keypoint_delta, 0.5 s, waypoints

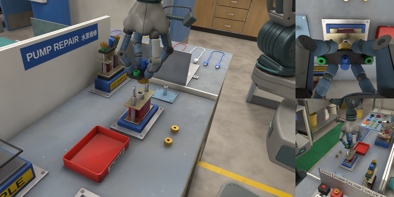R 8 238 525, 0 100 0, -93 0 -36, 42, tips 0 -30 157, 30 0 156, 0 31 156, -31 0 157. Camera 408, 4 54 84, 100 -7 0

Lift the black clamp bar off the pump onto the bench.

R604496554486499495514500505t500513495i481500492m500480492r521500491
